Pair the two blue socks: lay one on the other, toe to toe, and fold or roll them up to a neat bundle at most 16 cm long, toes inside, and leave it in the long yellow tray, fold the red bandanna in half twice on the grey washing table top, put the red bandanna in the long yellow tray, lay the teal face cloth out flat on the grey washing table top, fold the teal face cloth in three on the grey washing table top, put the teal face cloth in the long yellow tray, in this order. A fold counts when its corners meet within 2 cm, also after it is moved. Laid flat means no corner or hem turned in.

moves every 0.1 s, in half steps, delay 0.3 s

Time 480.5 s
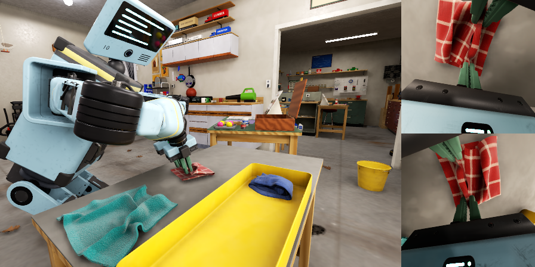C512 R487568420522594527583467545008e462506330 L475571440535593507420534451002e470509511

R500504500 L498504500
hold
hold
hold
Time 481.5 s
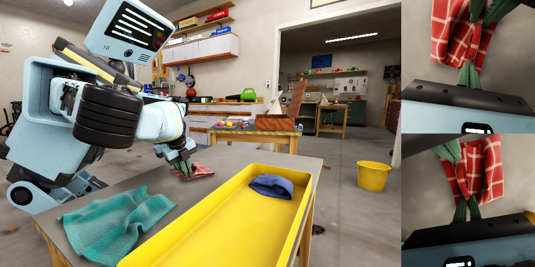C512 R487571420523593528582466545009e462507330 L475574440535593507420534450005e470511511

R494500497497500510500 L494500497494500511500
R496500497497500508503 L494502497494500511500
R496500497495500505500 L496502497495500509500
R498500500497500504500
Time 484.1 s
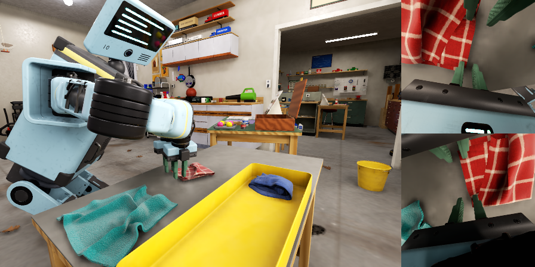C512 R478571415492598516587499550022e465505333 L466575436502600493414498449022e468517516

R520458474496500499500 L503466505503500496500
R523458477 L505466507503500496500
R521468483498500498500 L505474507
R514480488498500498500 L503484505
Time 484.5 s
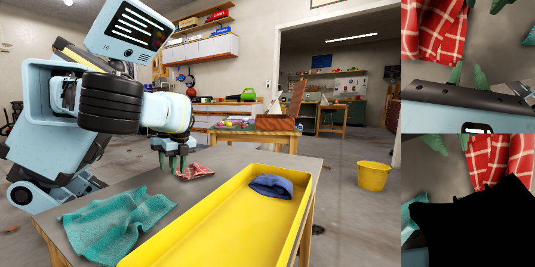C512 R479565411491599514586501551021e462502330 L463570435501600493414497449029e469515515

R507490493 L502492502
L500496500
R500500500
hold
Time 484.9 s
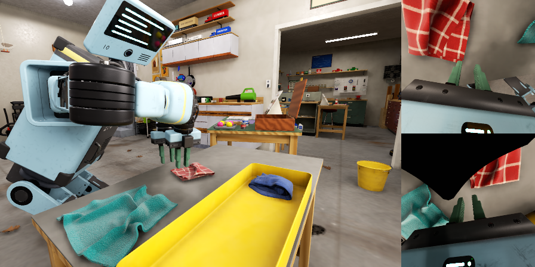C512 R483558407492599512586500551019e461498328 L464565436503600494414499449029e469512516

L502502500500500498503
R500500498 L508502503
R503500496500500500497 L517500508502502500504
R505500495 L532500515502502502500
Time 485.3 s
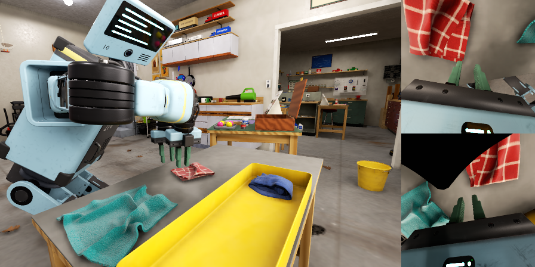C512 R483558406492599512586500551019e461498328 L464564436503600494414499449029e469512516

R505498493 L544502520504502503504
R505498493 L549504523504504503500e502488516
R505496491500500500496 L552504521504504503504
R505496491 L553504524504504501500
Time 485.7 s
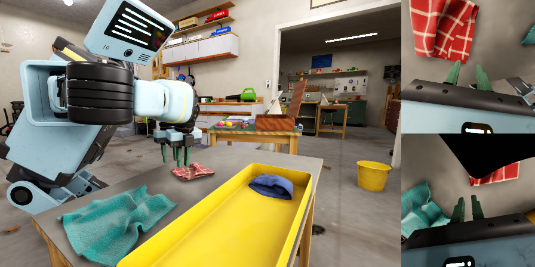C512 R483558406492599512586500551016e460498327 L467564437503600495414500450035e469512517

R505498493 L551504523504504501503
R505498493 L549504523
R505498493 L544508520502502502500
R503498494 L531516512502502500500
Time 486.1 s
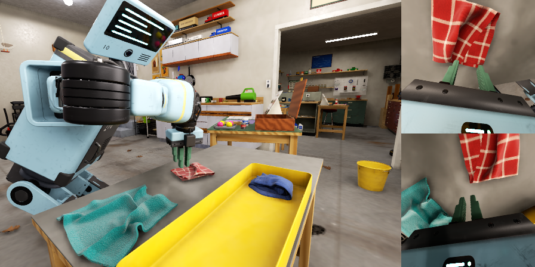C512 R485557404492599512586501551012e459498326 L479565443501600498412500452043e470510520

R501500496500500500503 L517522506502502500500
R500500498 L508520503
R500500500500500500494 L502516502
hold
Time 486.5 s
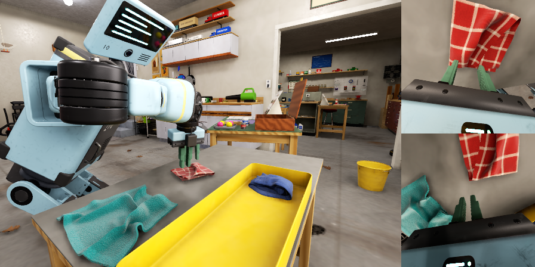C512 R486557403492599512586501551012e458498326 L488567447499600499411499454046e469510522

L500502500
L500500500
hold
hold
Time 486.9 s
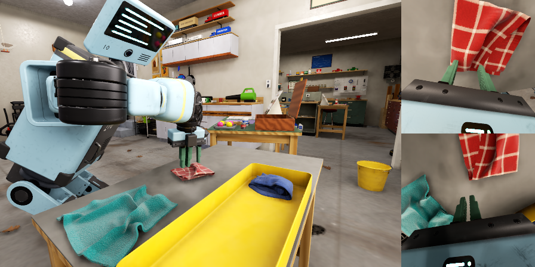C512 R486557402492599512586500551009e458498326 L489571447499600500411499454046e469512521

L500504500
L500508500
L500514500
L500518498
L500518500
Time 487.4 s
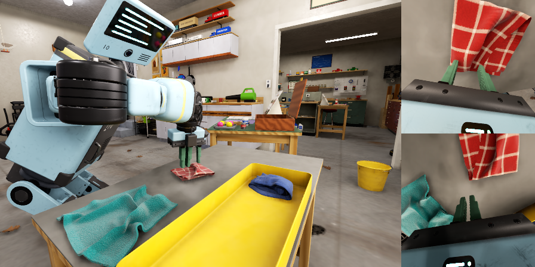C512 R486557402492599512586500551009e458498326 L489571447499600500411500454046e469512521

L500516500
L500512500
L500506500
hold
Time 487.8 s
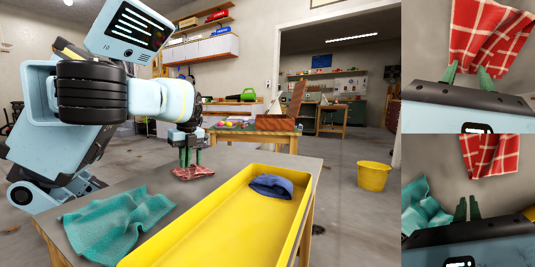C512 R486557402492599512586501551009e458498326 L489575447499600500411500454046e469514521

hold
L500504500
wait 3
L500506500
hold
hold
L500504500
hold
hold
L498504500500500500510
L496506499
L494506497500500500518
L492504497
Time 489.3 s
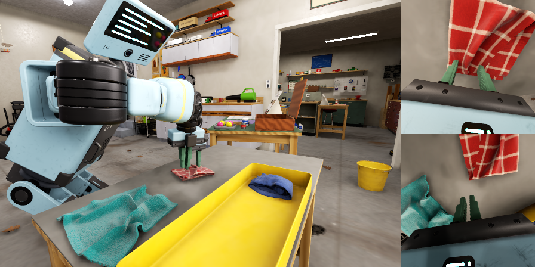C512 R486557402492599512586500551009e458498326 L489576447500600500411500454046e469515521

L490504497500500500510
L489506494
L489506494500500500509
L489506494
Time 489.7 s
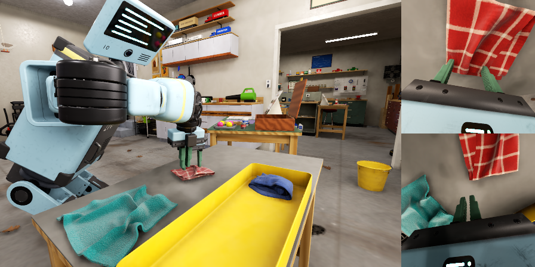C512 R486557402492599512586501551009e458498326 L488576447500600500411500454070e469515521

L490504497
L492506497
hold
hold
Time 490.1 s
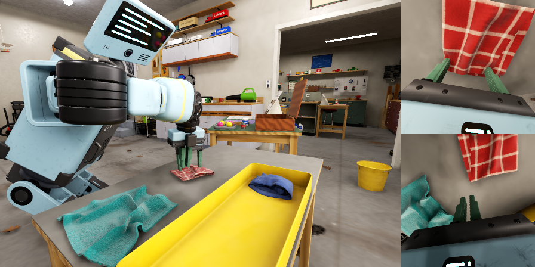C512 R486557402492599512586500551009e458498326 L486576446500600500411500454082e469515520

hold
L496506499500500500504
hold
L498504500
hold
